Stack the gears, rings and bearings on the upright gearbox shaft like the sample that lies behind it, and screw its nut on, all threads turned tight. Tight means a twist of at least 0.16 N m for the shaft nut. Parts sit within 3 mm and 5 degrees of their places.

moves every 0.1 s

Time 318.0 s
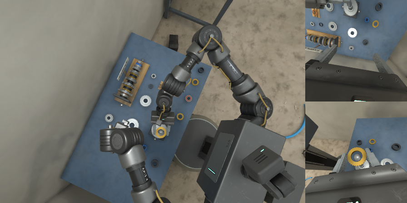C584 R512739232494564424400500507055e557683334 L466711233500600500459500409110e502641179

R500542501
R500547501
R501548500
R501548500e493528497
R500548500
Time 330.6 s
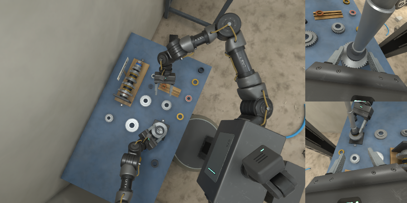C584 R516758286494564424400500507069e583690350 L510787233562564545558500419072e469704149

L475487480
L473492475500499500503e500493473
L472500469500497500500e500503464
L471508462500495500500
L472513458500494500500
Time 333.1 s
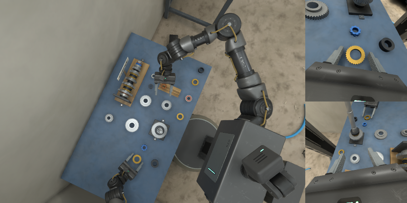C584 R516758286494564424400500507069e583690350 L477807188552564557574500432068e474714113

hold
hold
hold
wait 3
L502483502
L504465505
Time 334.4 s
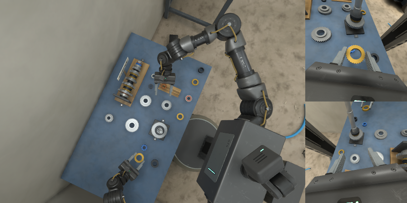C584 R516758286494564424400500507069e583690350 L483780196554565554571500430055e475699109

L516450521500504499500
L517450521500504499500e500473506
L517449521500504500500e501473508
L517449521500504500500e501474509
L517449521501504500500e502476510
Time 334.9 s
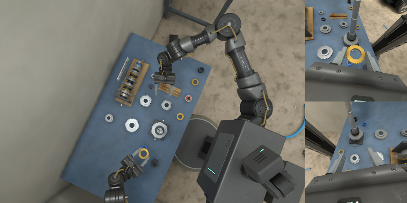C584 R516758286494564424400500507069e583690350 L490758205557565551567500425055e476686113

L517450521501504499500e502476511
L517451523500504500500
L521457527500503500500
L526466533500504500500
L530483539
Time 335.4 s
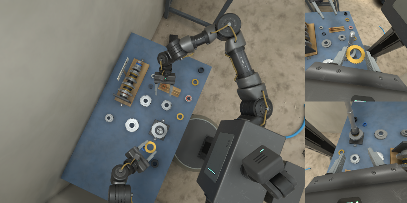C584 R516758286494564424400500507069e583690350 L501733219560565546561500421055e476675121

L531497542501503499500
L528506537501502499500
L522508530
L513506517
L505503506500500500500
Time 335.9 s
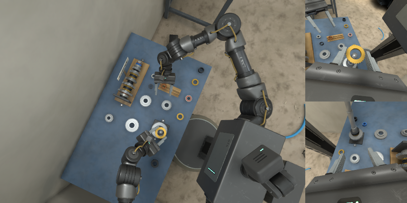C584 R516758286494564424400500507069e583690350 L513734235562564545559500419055e473677138

hold
hold
hold
L500509499e499502500
L500519499e498507503
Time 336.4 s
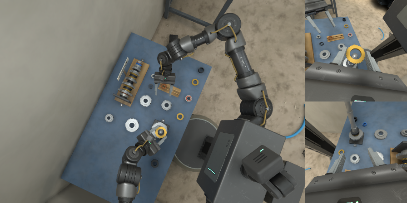C584 R516758286494564424400500507069e583690350 L513735235562564545559500419055e473677138

L500532499e495515504
L500540500e494522507
L500546500e493526507
L500547500e494528508
L500546500e495527508
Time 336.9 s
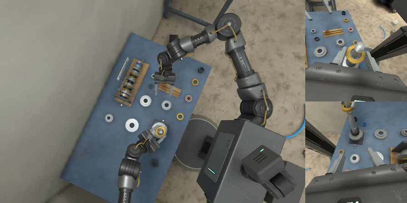C584 R516758286494564424400500507069e583690350 L513755235563564545558499419055e470688142

L500546499e496526508
L500544499
L500541500
L500531500
L500520500
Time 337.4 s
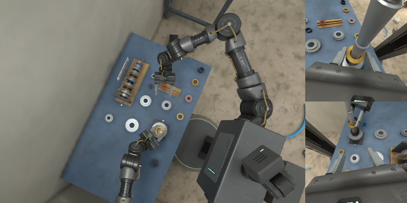C584 R516758286494564424400500507069e583690350 L513776235562564545559499419055e469701146

L500515500
L501515499
L500516500
L500516500
L500511500
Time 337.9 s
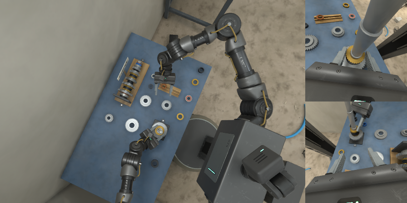C584 R516758286494564424400500507069e583690350 L513783235562564545559499419055e469706148

hold
hold
L500500500500500500514
hold
hold
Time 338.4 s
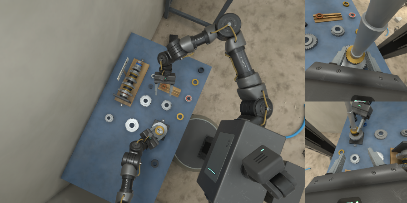C584 R516758286494564424400500507069e583690350 L513785235562564545559500419065e469707148

hold
R498501498500501500500 L498499498
R488508488500503500500 L488493491
R475516477500506500539 L476486482
R464522467500508500500 L466481475
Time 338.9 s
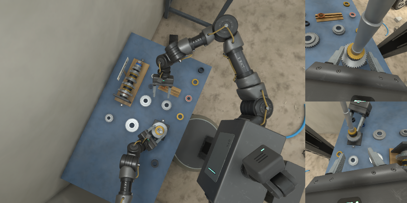C584 R512761282492564424401500511074e579693349 L509782232562564545559500419069e468704144

R459524463500509500500 L461478472
R458526461500510500500 L460475471
R458526462500511500500 L461475471
R459526462500511501500 L461475472e504475480
R458526462500510501500 L461475472
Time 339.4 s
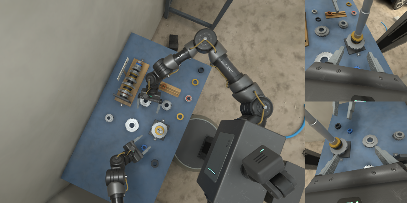C584 R491774263480564426404501527108e561705339 L489771218562564545559500419069e470694131

R457526462500510501500 L461474471
R458527462500510500500 L463476472
R459528463500510500500 L467479476
R463531466501510501500 L474483482
R472534475501508501500 L485490490
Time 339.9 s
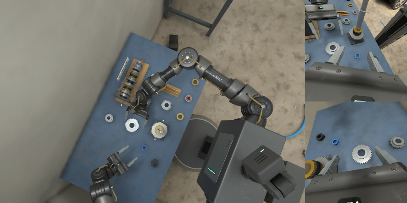C584 R471788245468564430409501542108e545718323 L472759205562564545559500419069e472685126

R482533485
R491522494
R497509499500501501500 L501500501
hold
hold
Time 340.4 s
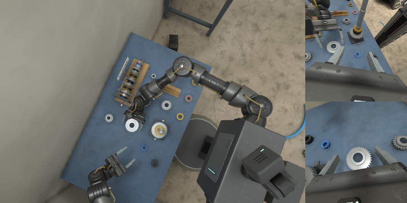C584 R467797241465564432411500546108e541725316 L470758204562564545559500419069e472684127

hold
R499510500
R499519499
R500524499
R500520500
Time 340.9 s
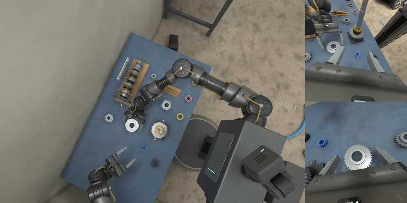C584 R466803241465564432411500546108e541729314 L470759204562564545559500419069e472684127

R500512500
hold
hold
R500500500500500500468
hold
hold
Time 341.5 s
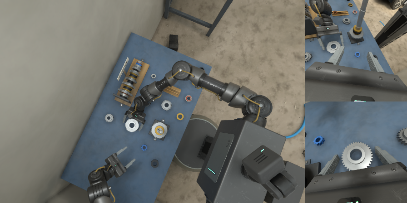C584 R466806241465564432411500546108e541731313 L471759204562564545559500419069e472684127

hold
hold
hold
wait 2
R502481500
R505462499500499500500
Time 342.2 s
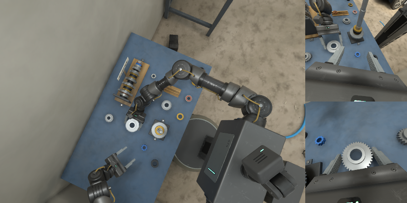C584 R467803241465565432411500546091e541730314 L470759204562564545559499419069e472684127

R509443498500496500500e501459518
R516439497500494500500e504456519
R519437496499493501500e505457518
R520437496499492501500
R520439496499492500500
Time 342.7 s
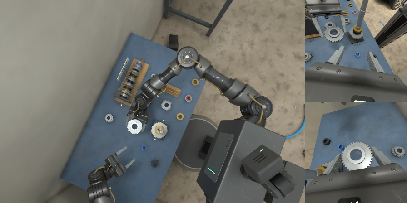C584 R475774239472565429407500536091e543710323 L470759204562564545559500419069e472684127

R520439496499492500500
R521439495500492500500
R521438496500492500500
R521439496499492500500
R522439496499491500500
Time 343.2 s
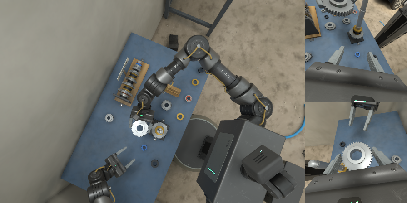C584 R485745237482565426403500524091e548691327 L470759204562564545559500419069e472684127

R525441495499491500500
R531447494499491501500
R542468492499492501500e518480511
R551491491500493500500
R549509492500494500500
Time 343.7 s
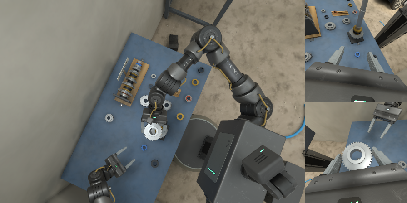C584 R504730234492565424401500510091e556679331 L471758204562564545559500419069e472684127

R539514494499496500500
R522511497
hold
hold
hold
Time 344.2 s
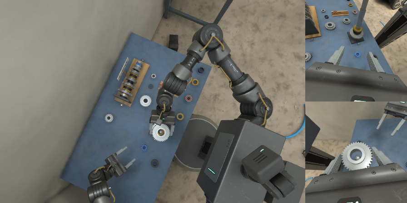C584 R512734233494564424400500508091e558682334 L470759204562564545559500419069e472684127

R501509500
R501520500
R501535500
R500542500e493525499
R500548500e493528499
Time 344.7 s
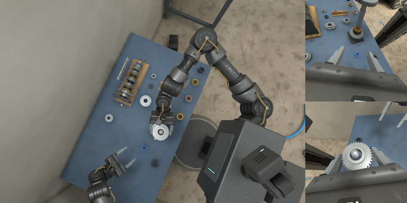C584 R512749232494564424400500508091e556690334 L470759204562564545559500419069e472684127

R500548501
R501548501
R501547501
R501543500
R501536500
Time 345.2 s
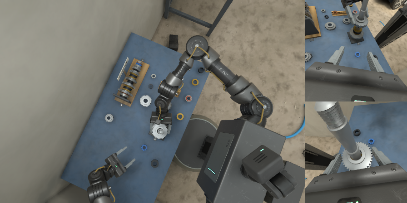C584 R512772233494564424400500508091e553706333 L470759204562564545559500419069e472684127

R501525500
R501516500
R500514500
R500515500e499507498
R500511501
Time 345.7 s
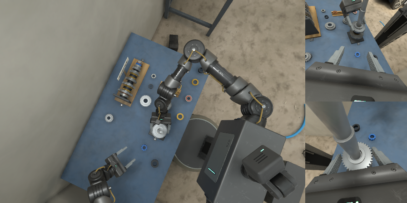C584 R512782233494564424400500508091e552713332 L471758204562564545559500419069e472684127

hold
hold
R500500500500500500513
hold
hold
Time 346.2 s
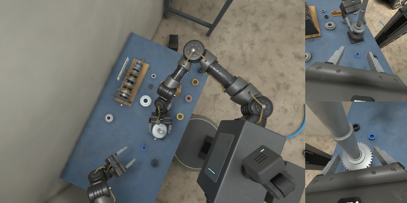C584 R512782233494564423400500508104e552713332 L471759204562564545559500419069e472684127

R501500500
R501499502
R502495512
R502489523
R503486532500501500500
R506487535500503500460
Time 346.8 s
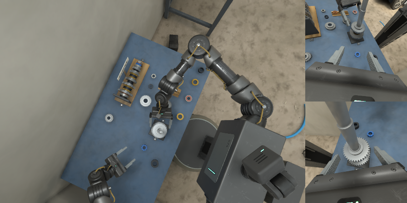C584 R513778242493564424400500509104e557710336 L470759204562564545559500419069e472684127

R514494539500510500460
R521501543500517500460
R528507545500523500460e564507534
R530509546500525500470e569506530
R531510546500526500500
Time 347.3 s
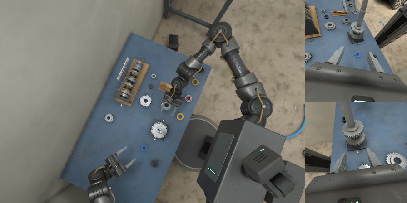C584 R524780264468564430409500541054e584711352 L471758204562564545559500419069e472684127

R530509545500526500500
R531510545500526500500
R531510547500526499500
R531510547500525500500
R531510548500526500500
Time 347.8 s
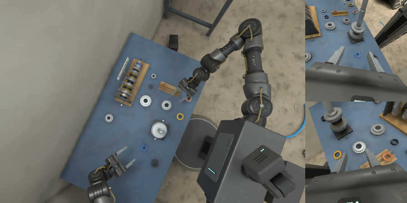C584 R540785287441564451436500577054e622714357 L471758204562564545559500419069e472684127

R532510548500526500500
R533510548500526500500
R534510547500527500500
R534511546500529500500
R534510543500530500500
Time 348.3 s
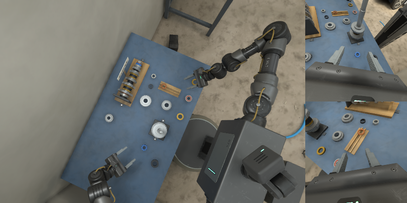C584 R557790311425564483478500598054e651710351 L471758204562564545559500419069e472684127

R535510540500532500500
R536510538500533500500
R536510537500533500500
R537510536500533500500
R536509535501532500500
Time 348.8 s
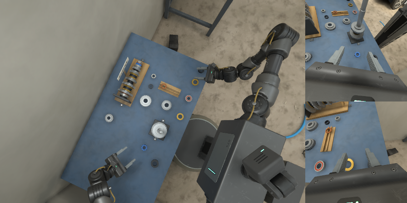C584 R575795329428565525533501594054e657709349 L471758204562564545559500419069e472684127

R533509531501528500500e485522504
R527507524501523500500e488523503
R515504513500514500500e495516500
R505502505e497508500
hold
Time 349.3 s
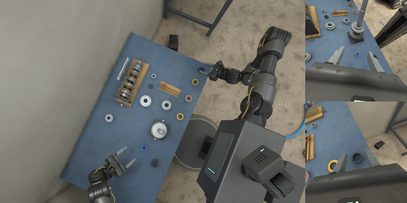C584 R585797338438565544557500582054e653716350 L471758204562564545559500419069e472684127

hold
hold
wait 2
R499500499
hold
hold
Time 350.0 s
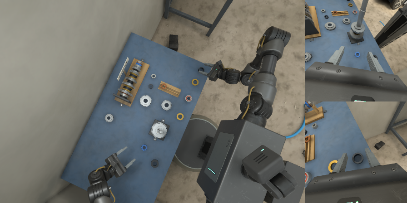C584 R584797337437565544557500582054e653717350 L471759204562564545559500419069e472684127

R499500500
hold
hold
R500510499
R499519499
R499524499
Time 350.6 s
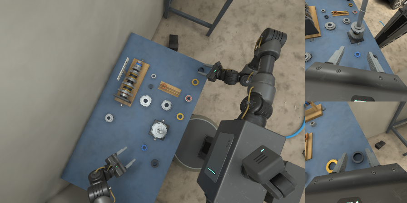C584 R583802337437565543557500582054e651720350 L471758204562564545559500419069e472684127

R500520500e495517498
R501512500
R501505500
R500500500
R500500500500500500468
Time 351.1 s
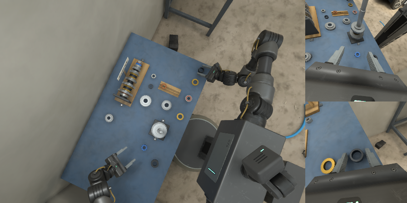C584 R583806337437565544557500582054e650724350 L471758204562564545559500419069e472684127

hold
hold
hold
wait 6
R501499500
hold
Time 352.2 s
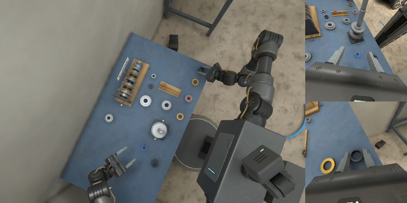C584 R584806337437565543557500582039e650724350 L471759204562564545559500419069e472684127

hold
hold
R496483499500496500500
R489467497500490500500
R478464493500480501500
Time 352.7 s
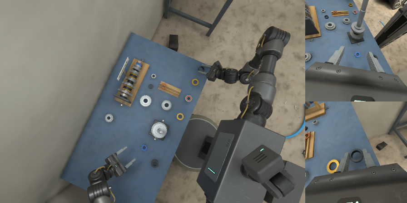C584 R581799337434565538550500587039e653717350 L471758204562564545559500419069e472684127

R470473488500472501500
R467480487500467500500
R468484487500465500500
R468485488500465500500
R469485487499466499500
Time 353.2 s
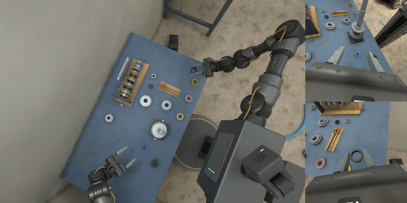C584 R565789330423564498497499600039e660700347 L471758204562564545559500419069e472684127

R469484487500466499500
R470484487500465499500
R470482485500466500500
R471479480499467500500
R474473469500472500500
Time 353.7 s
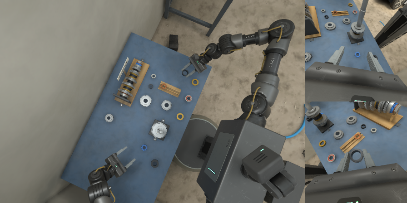C584 R551782324435564459447500585039e652706351 L471758204562564545559500419069e472684127

R478469460500477500500
R482467454500481500500
R484467452500483500500
R484467452500485500500
R484467453500485500500e457506508
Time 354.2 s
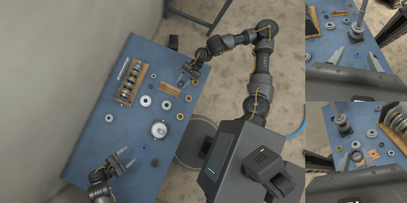C584 R541764300453564439421500561039e637713355 L471758204562564545559500419069e472684127

R484467453500485500500
R485467453500485500500
R485467452500485500500
R485466453500485500500
R485467453499485500500
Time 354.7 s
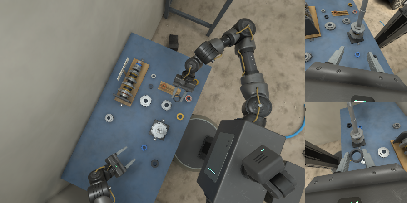C584 R533748276471565430408500538039e610714357 L471759204562564545559500419069e472684127

R485467453499485500500
R485467453500485500500
R485467453500485500500
R482472452500487500500
R479479452500489500500e440484473
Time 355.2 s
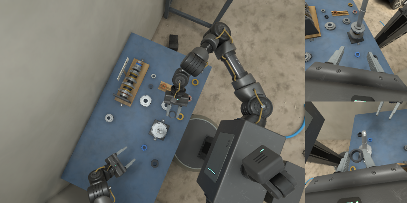C584 R525733253489565424401500514039e578708349 L471759204562564545559500419069e472684127

R474490452499492500500
R471500454499495500500
R472507460
R477509469500499501500
R487506483
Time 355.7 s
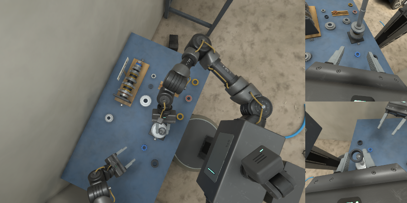C584 R512734233495564424400500507039e554706334 L470759204562564545559500419069e472684127

R495503494
hold
hold
hold
R500509500
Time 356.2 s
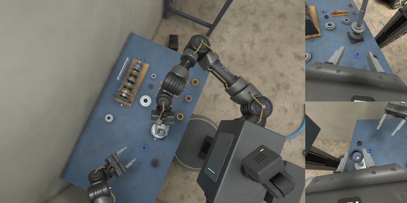C584 R512734232494564423400500507039e553707333 L471759204562564545559500419069e472684127

R500520500
R501533501
R501540501
R501540501
R500533500
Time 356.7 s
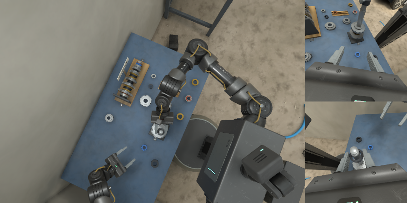C584 R512751233494564423400500507039e554717333 L470759204562564545559500419069e472684126

R500523500
R500517500
R500517500
R500522500
R500525500 L500500500
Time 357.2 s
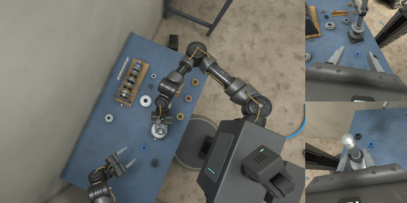C584 R512761233494564423400500507039e555724333 L471759204562564545559500419069e472684126

R500527500
R500528500
R500528500
R500526500
R500522500
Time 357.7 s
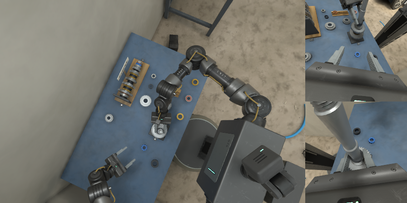C584 R512774232495564423400500507039e557732331 L471759204562564545559500419069e472684126

R500513500
hold
hold
R501500500500500500512
hold
hold
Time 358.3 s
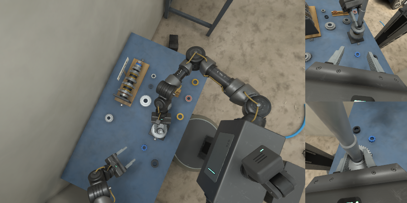C584 R512777232494564423400500507048e558734331 L470759204562564545559500419069e472684126

hold
R500499503
R500495517
R499491532500501500540
R494494545500502500540
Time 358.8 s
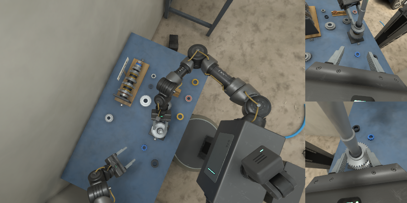C584 R512776236494564424400500507058e561732334 L470759204562564545559500419069e472684126

R488502550500503500531
R481513550500503500500
R476523546500504500500
R473528542500504500500
R473530541500505500500
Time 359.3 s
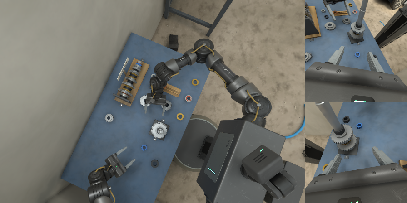C584 R502783262490564424401500513096e567730339 L471759204562564545559500419069e472684126

R473530540501505500500
R474530540501505500500
R477526535501504500500
R481520527501503500500
R489511516
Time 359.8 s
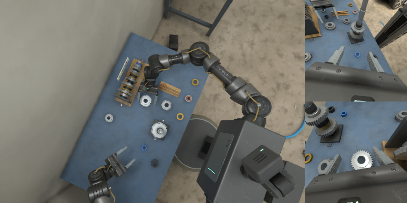C584 R491796280485564425402500520096e562731335 L470759204562564545559500419069e472684126

R496504506
R500501501500501500500
hold
R500500500
R499505500
